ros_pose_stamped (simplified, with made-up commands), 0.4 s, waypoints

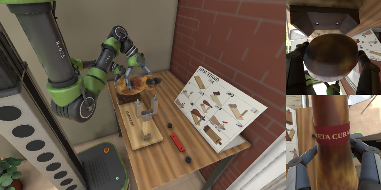R 365 -122 281, -11 -45 -89, -99 17 4, 66, tips 0 -40 145, 12 40 147, -12 45 147. L 402 131 132, 5 -88 -48, 98 -4 18, 126, tips 0 74 145, 12 -67 148, -12 -81 143. Base. Camera 108 -616 646, 39 69 -61, 87 -49 0
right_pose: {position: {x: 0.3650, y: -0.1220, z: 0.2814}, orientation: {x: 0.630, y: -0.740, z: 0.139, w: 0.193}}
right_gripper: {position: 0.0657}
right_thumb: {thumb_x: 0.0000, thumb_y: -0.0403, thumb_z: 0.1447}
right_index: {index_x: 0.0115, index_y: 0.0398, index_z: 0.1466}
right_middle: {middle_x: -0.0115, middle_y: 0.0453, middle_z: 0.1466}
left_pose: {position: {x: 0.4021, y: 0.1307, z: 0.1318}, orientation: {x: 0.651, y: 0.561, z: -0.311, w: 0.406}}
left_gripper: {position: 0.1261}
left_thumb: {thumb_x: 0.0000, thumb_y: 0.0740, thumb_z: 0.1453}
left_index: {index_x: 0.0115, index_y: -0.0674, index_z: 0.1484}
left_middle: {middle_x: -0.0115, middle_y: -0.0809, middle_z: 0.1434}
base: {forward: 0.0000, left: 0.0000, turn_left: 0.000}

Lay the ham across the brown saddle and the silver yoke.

right_pose: {position: {x: 0.3605, y: -0.1171, z: 0.2782}, orientation: {x: 0.632, y: -0.740, z: 0.135, w: 0.186}}
right_gripper: {position: 0.0510}
right_thumb: {thumb_x: 0.0000, thumb_y: -0.0073, thumb_z: 0.1350}
right_index: {index_x: 0.0115, index_y: 0.0116, index_z: 0.1405}
right_middle: {middle_x: -0.0115, middle_y: 0.0160, middle_z: 0.1414}
left_pose: {position: {x: 0.3969, y: 0.1275, z: 0.1365}, orientation: {x: 0.656, y: 0.555, z: -0.315, w: 0.404}}
left_gripper: {position: 0.1159}
left_thumb: {thumb_x: 0.0000, thumb_y: 0.0361, thumb_z: 0.1520}
left_index: {index_x: 0.0115, index_y: -0.0417, index_z: 0.1522}
left_middle: {middle_x: -0.0115, middle_y: -0.0440, middle_z: 0.1531}
